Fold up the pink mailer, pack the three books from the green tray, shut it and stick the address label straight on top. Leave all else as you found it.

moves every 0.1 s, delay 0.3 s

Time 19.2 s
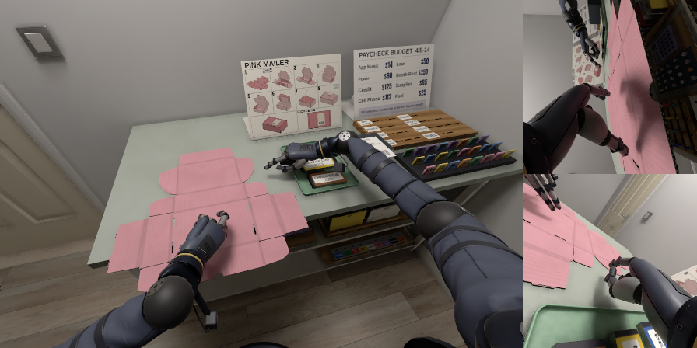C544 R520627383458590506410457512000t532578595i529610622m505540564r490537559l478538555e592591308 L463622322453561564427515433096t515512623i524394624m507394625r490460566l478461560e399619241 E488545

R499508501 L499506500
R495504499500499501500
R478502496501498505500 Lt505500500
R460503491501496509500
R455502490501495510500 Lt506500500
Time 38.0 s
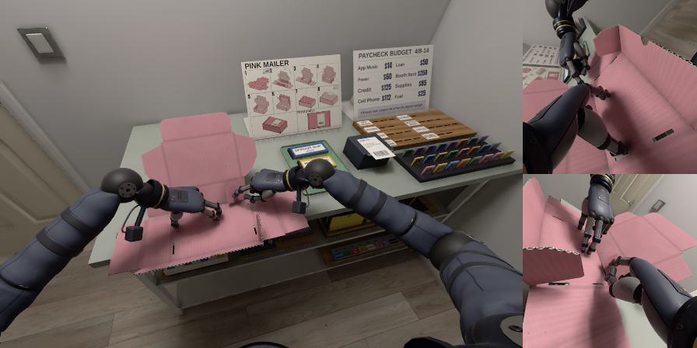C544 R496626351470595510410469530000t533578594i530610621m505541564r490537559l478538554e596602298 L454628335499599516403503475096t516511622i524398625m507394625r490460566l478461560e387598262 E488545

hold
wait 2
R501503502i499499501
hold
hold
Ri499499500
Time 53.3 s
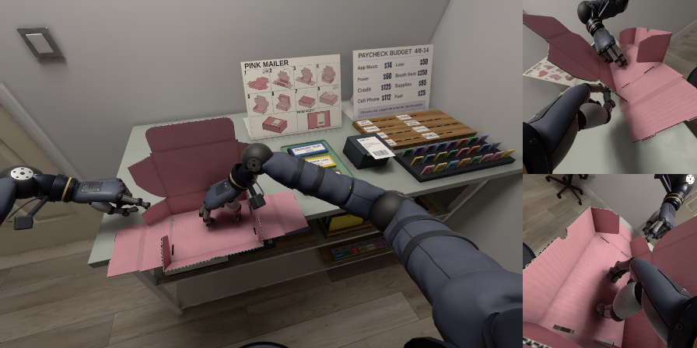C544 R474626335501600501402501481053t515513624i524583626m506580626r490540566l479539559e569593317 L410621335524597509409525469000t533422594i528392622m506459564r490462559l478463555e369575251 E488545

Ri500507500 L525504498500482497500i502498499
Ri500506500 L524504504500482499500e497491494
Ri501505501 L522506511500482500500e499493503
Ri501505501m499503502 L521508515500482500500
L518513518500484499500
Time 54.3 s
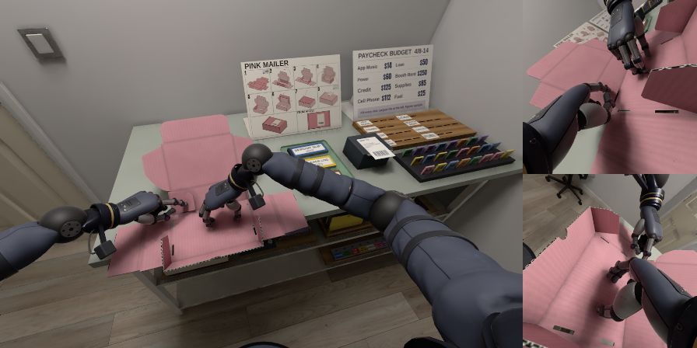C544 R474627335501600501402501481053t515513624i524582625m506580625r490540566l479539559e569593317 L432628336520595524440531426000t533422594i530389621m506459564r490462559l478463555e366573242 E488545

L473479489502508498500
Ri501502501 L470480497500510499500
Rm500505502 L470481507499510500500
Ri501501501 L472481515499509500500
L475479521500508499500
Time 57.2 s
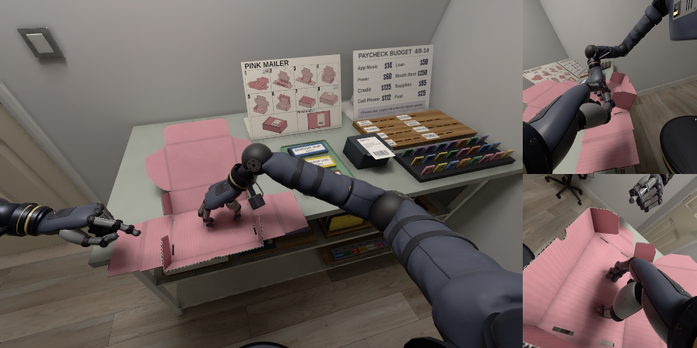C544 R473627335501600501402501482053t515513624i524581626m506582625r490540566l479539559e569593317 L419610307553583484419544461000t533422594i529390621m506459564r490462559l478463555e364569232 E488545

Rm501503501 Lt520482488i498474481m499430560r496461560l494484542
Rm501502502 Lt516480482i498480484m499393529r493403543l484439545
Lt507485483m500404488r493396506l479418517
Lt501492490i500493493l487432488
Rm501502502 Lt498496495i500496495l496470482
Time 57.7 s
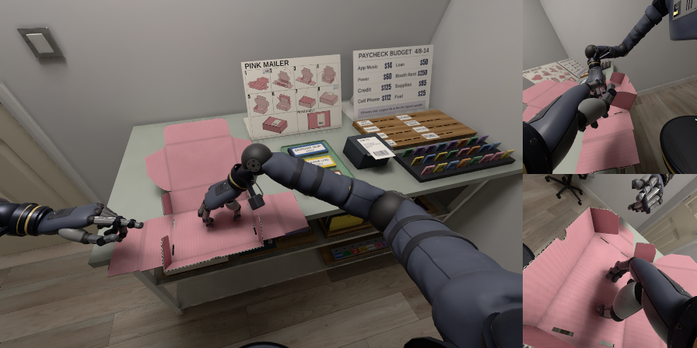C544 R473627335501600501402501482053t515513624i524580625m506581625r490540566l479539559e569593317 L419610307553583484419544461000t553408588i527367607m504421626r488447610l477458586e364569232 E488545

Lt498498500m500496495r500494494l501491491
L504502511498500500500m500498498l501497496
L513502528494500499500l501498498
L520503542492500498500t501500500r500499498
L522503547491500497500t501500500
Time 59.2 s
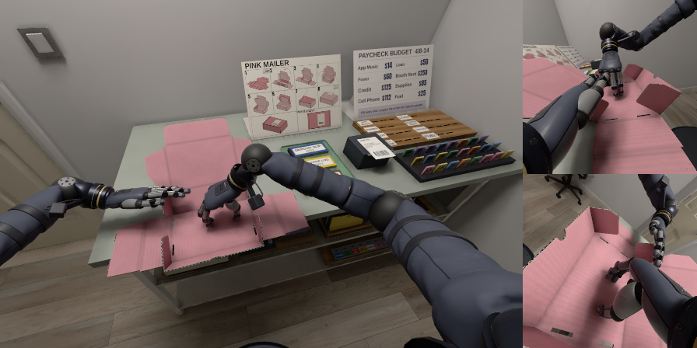C544 R473627335501600501402501482052t515513624i524580625m506581625r490540566l479539559e569593317 L432622329557577472421541454029t555396574i527357597m505346602r483358601l460377585e376583260 E488545

hold
Lr498498496
Rm501501501 Lr498498496
Ri498498500 L501506499499500501500r498498496
L502507494500500501500r498499496
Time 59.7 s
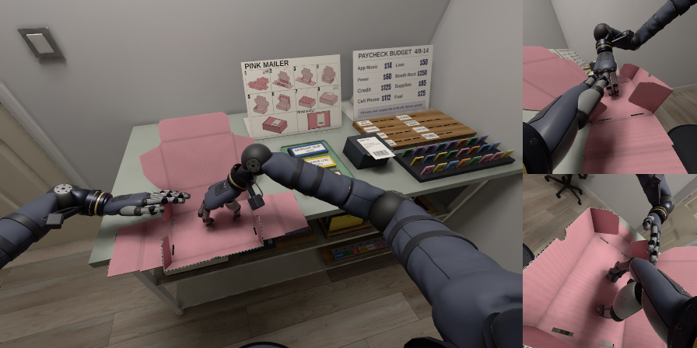C544 R473627335501600501402501482052t515513624i524580626m507581626r490540566l479539559e569593318 L433623326557579475421543456029t555396574i527357597m505346602r483356599l460377585e374583255 E488545

R505512500m501500501 L502509490500501501500r498499496
R506492498 L503509489501501501500
R505472496m501499501 L503508491r501500500
R502454495i501500500m500499500 L502507493r501502503l499502503
R502453489500499499500i502502500m499499499 L501506495r501502504
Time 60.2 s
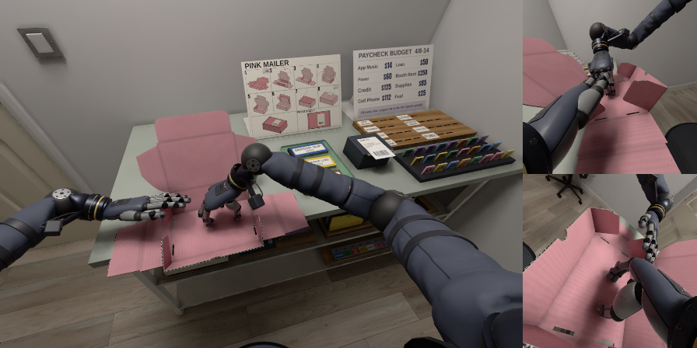C544 R474626334502600501402502482053t515513624i523581626m506582625r490540566l479539559e569593317 L434624324556580477421543457029t555396574i527357597m505346602r482355596l461376583e373583252 E488545

R504463480500499501500 Ll498504505
R507478469499498503500 Lr500500501
R509491460498497505500e517504494 Lr500499499
R510500454498497505500 Lr500499499l498506506
R510503452498497505500 Ll497506507
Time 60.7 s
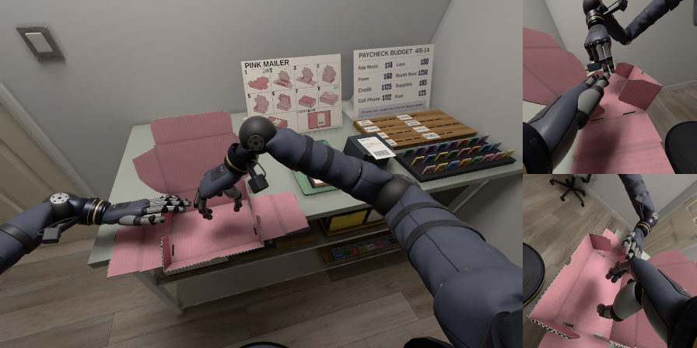C544 R477606327504600502402505481052t515513624i524580626m507580626r490540566l479539559e570584321 L434624321556581479421544458029t555396574i527357597m505346602r482356598l461374581e372583249 E488545

R508506454498496506500 Ll497506507
R506510458498496506500
R503519469498498504500 Ll498506506
R496531486
R492531502 L501509497l498506505
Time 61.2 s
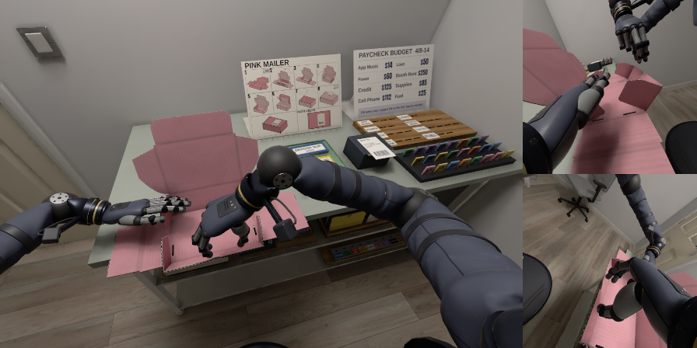C544 R481606302494600499404494474052t515513624i524580626m507580625r490540566l479539559e579589316 L434624321556581480421544458029t555396574i527357597m505346602r482355597l460376584e372583249 E488545

R492516513 L503510493497500501500l498505505
R494503518 L505512490498500501500l498506506
R494498520 L506513488498500501500
R494498521 L506514488498500501500
R494499522 L506515489497500501500
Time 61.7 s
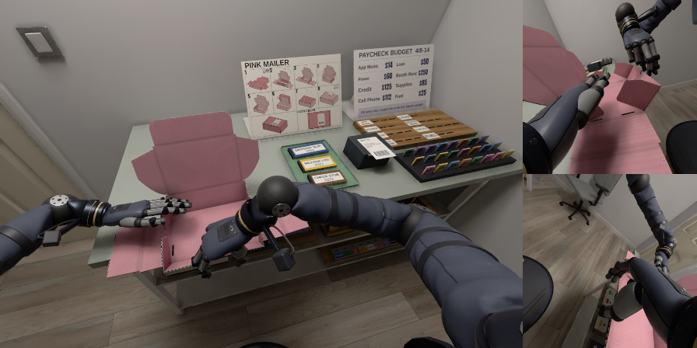C544 R479617299492600498404491474052t515513624i524580626m507580625r490540566l479539559e581597311 L435625320555581481420544459029t555396574i527357597m505346602r482355597l460378585e371583248 E488545

R495500519500500500500 L504515493499500501500
R497501511m499500500 L500517499505500503500e499500497
L499519502509500504500
L499520503510500505500l498505506
Rm499500500 L499520503508500505500
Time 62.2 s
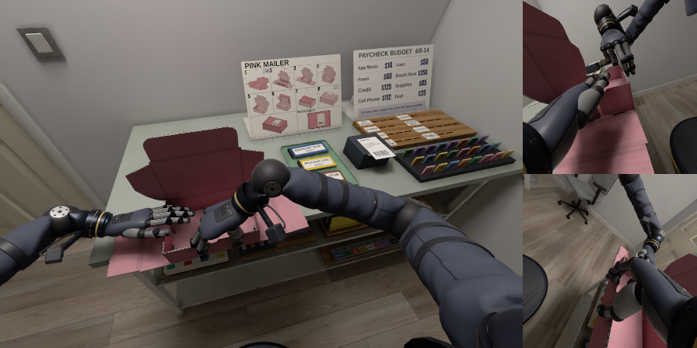C544 R476616308491600497404491473052t515513624i524580626m507580625r490540566l479539559e578595313 L438627316554583486420546462029t555396574i527357597m505346602r482355597l461379586e370583243 E488545

L499522502505500504500t499500500l499505505
R509499498499500502500 L500523500501501503500t499500501l500505506
R527497489498501506500 L502522499498501502500t503502503
R542498488497503510500m501500500 L504520499t504503503l501505506
R550503496497504514500 L506520499t504503504l501505507
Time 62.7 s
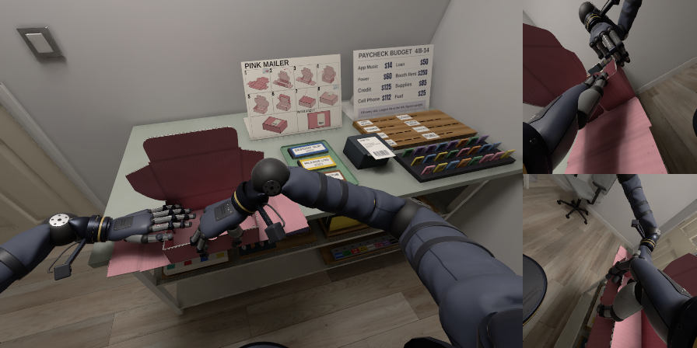C544 R476616309491600498404491473052t515513624i524580626m506580625r490540566l479539559e578595314 L437631319549587508417549472027t552394572i527357597m505346602r482355597l458377585e369583240 E488545

R553507505496505515500 L506520499t504504505
R553509508496506515500 Lt504505506l501506507
R550510508496507516500 Lt503505507
R545511508497507516500 Lt503505508
R540513509498508516500 Lt503505508l501508509
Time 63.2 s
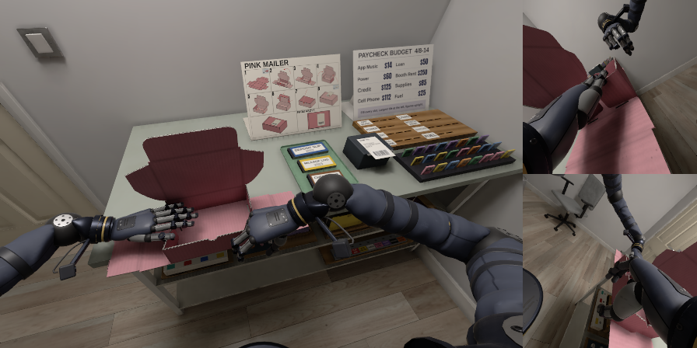C544 R500616306469595494407468481052t515513624i524580626m507580625r490540566l479539559e607593295 L438632321549586510418550474026t555393569i527357597m505346602r482355597l459374582e370585241 E488545

R533516510499508516500 Lt503506508
R528518510500509515500 Lt503506509l501508509
R525518510500509515500 Lt503507509l502508508
R525518510500509515500e497524462
R525518510500509515500e488538455 Lt503507509
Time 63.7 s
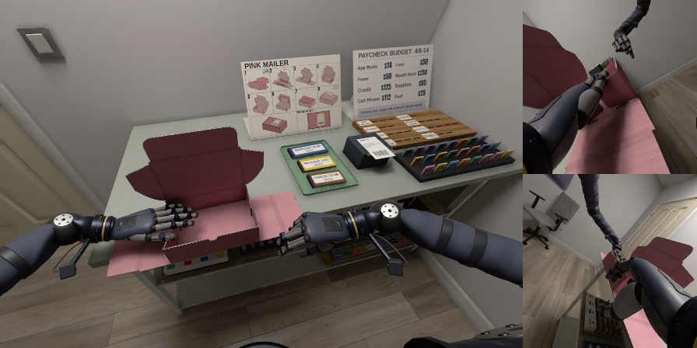C544 R521622309441581498419441494052t515513624i524580626m507580625r490540566l479539559e628581270 L438631321550586509418550473027t555394571i527357597m505346602r482355597l459377585e370584241 E488545

R525519509500509515500e481543455 Lt501507509
R524520509500509515500e476542461 Lt501507510l501504504
R520522509501510515500e469542467 Lt502508510l500503504
R514525511502510515500e460545473 Lt501507510l500502503
R509529512502509514500e452547482 Lt501507510
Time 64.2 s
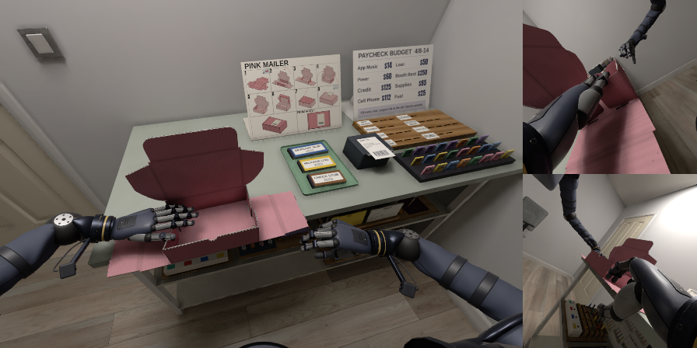C544 R534630314422561510439421505052t515513624i524580626m507580625r490540566l479539559e625595249 L439631321550586508418550473028t555395573i527357597m505346602r482355597l461380588e370584241 E488545

R505531514503509514500e447545491 Lt501507510l500504504
R503532515503509514500e446539499 Ll500504504
R502533515503510514500e446534506 Lt502507509
R500526512503508511500e456524509
R498514507
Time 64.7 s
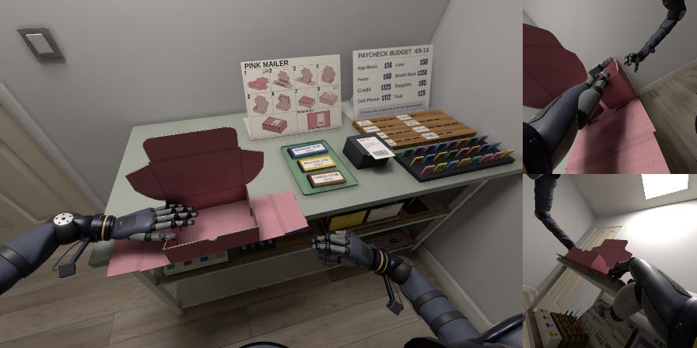C544 R541641319412539526462408509052t515513624i524580626m507580625r490540566l479539559e603618236 L439631321550586508418550472029t555396574i527357597m505346602r482355597l460378586e370584242 E488545

R498504503500501501500 Lt503508509l501502503
hold
hold
Lt502507509l500503503
R499501502
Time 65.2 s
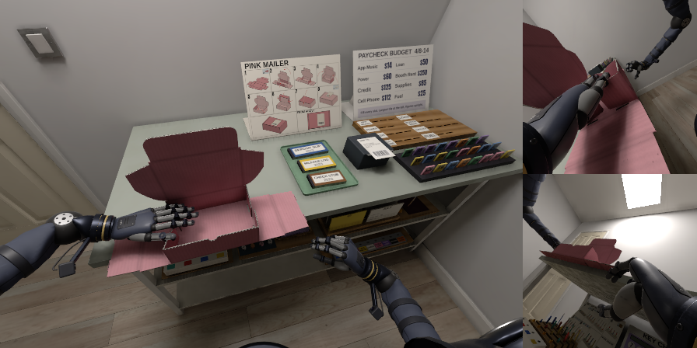C544 R541651324410524537478403509052t515513624i524580626m507580625r490540566l479539559e586628239 L439631320550586507418550472029t555396574i527357597m505346602r482355597l460378586e370584242 E488545

R498501503 Ll500503504
Ll500504504
Lt502508510
R499502502 Ll500505506
Ll500504504
R498501502 Ll499503504
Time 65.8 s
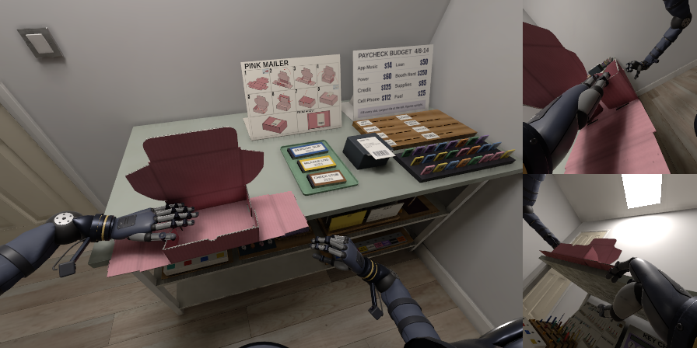C544 R541651324410524537478403509052t515513624i524580626m507580625r490540566l479539559e586628239 L439631321550586507418550472029t555396574i527357597m505346602r482355597l460376584e370584242 E488545

R493500506
R486500512500500501500
R481500515
R480501516500500501500 Ll500505505
R481501515501500501500
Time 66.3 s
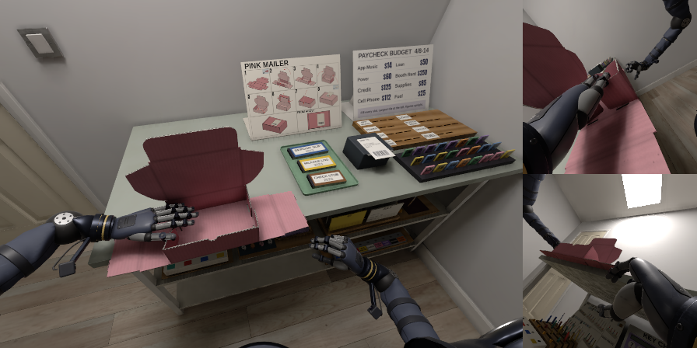C544 R540651325410524537478403509052t515513624i524580626m507580625r490540566l479539559e585629240 L439631321550586507418550472029t555396575i527357597m505346602r482355597l460376584e370584242 E488545

R481500514501500501500
R486491510500500501500 Ll500503503
R492481504
R496474501499499498500e511497489
R499472501498498496500e517494492 Ll500503503
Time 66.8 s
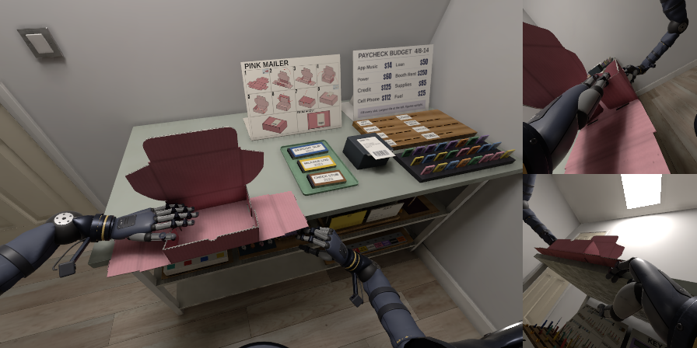C544 R531651331410521537480402507052t515513624i524580626m507580625r490540566l479539559e579631246 L439631320550586507418550472029t555396575i527357597m505346602r482355597l460378586e370584242 E488545

R499469502497495493500e523491496
R498467504497493491500e528489503
R495467504496492488500 Lt502507509
R493469505496490487500m499501500
R491471505497489487500
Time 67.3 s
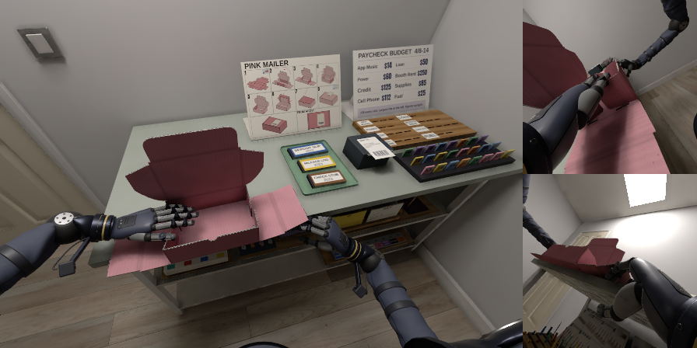C544 R528637332410527533475404509052t515513624i524580626m507580625r490540566l479539559e585629243 L439631320550586506418550472029t555396574i527357597m505346602r482355597l460379587e370584242 E488545

R490474505497488487500 Lt500507510
R489476505498488486500 Ll500502502
R488477505498488486500e522477536
R486479504499488487500e517477537
R484480504500488487500m501502500 Ll500501502
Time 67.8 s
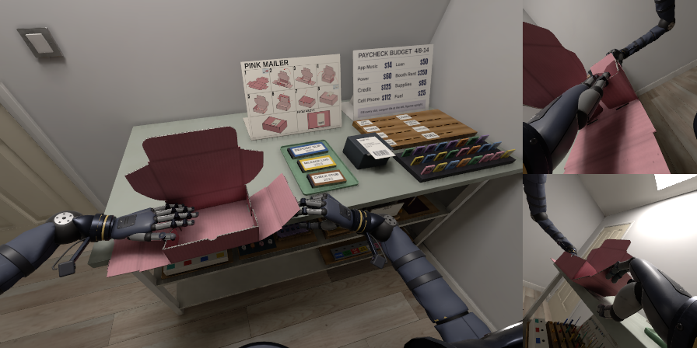C544 R525621333414549514452413507052t515513624i524580626m506580625r490540566l479539559e601620253 L439631320550586506418550472029t556396574i527357597m505346602r482355597l460379586e370584242 E488545

R483481503500488487500
R482481503500489487500
R479483502501489486500 Ll500501502
R476486501502489486500
R472489500502491487500m500502500
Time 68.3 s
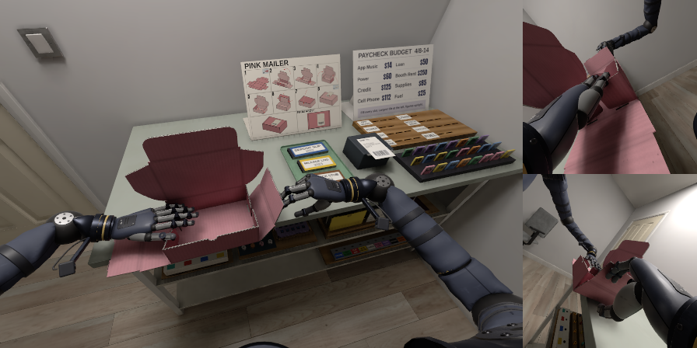C544 R519610333428569496431428495052t515513624i524580626m506580625r490540566l479539559e608609274 L439631320550586506418550472029t555396574i527357597m505346602r482355597l460377585e370584242 E488545

R470492498502493489500 Lt501508510l500503503
R469498496502495492500 Ll500503504
R470504495501498495500
R473511495501500497500 Lt500507511l500504505
R477516496501500496500 Lt499506510l500504505
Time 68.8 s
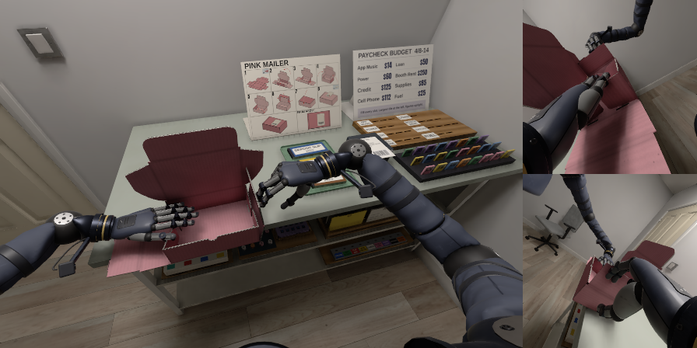C544 R507604332448585487418447479052t515513624i524580626m507580625r490540566l479539559e601602293 L439631320550586507418550472029t555396574i527357597m505346602r482355597l460375583e370584242 E488545

R480517498502500491500m500500501 Lt500507510l500504505
R483517499503500487500i500504499 Lt500507510l500503504
R488516499504500484500i500504500m500499500 Lt502508510
R491514500505500483500i500501500 Lt502509511
R493513501505500482500 Lt502508510
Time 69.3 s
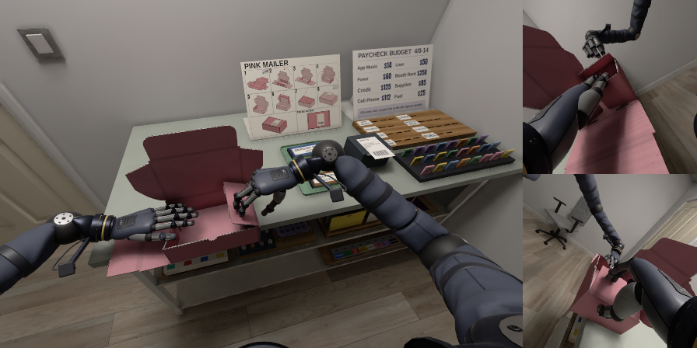C544 R494609329458590488413456476052t515513624i524578626m507582625r490540566l479539559e593603299 L439631320550586507418550472029t554395574i527357597m505346602r482355597l459376584e370584242 E488545

R493513501504500482500t500503500i500498500m500498501 Lt503508509l501505506
R495511502504501483500m500499500 Ll501505506
R497508502504501484500t501511499i500496499m500496499r500500498l500500499 Ll501505505
R497506502504500485500t500508500i500497500m500498500r500500497l500500498 Lt502507509
R497506502504500485500 Lt501507509l500505504
